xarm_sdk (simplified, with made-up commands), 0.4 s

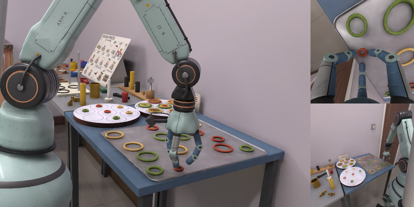R 288 -258 37, 0 0 -100, 90 44 1, 36, tips 0 -26 147, 23 13 147, -23 13 147. Base. Camera -294 -832 419, 62 74 -26, 78 -63 5
arm.set_servo_cartesian([288.1, -258.0, 36.7, 179.7, -0.1, 116.3])
arm.set_gripper_position(217)
arm.move_thumb(0.0, -26.1, 146.5)
arm.move_index(22.9, 13.1, 146.9)
arm.move_middle(-22.5, 12.9, 146.7)
base.move(0.0, 0.0, 0.0)

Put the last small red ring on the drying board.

arm.set_servo_cartesian([286.9, -256.8, 18.3, 179.7, -0.1, 116.3])
arm.set_gripper_position(221)
arm.move_thumb(0.0, -25.4, 146.4)
arm.move_index(22.3, 12.5, 146.8)
arm.move_middle(-23.0, 13.0, 146.8)
